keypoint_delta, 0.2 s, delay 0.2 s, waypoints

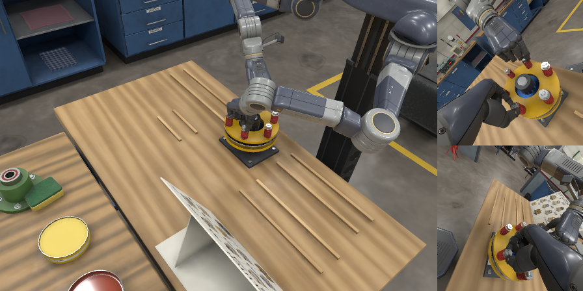R 171 739 996, 0 100 0, 31 0 -95, 1, tips 9 38 123, 18 61 123, 6 45 63, -10 43 56, -22 42 51. L 107 739 851, 0 100 0, 28 0 -96, 2, tips 23 -35 124, 16 -60 124, 7 -45 63, -10 -43 56, -22 -42 51. Base. Camera 896, 3 70 72, 100 -4 0

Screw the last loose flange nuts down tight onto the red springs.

R502499499501501496498501504t518538478i503472486m500500500r500500500l501499502 L501499501499501503501501495t492464481i507535480m500500500r500501501l500500500 B500500500
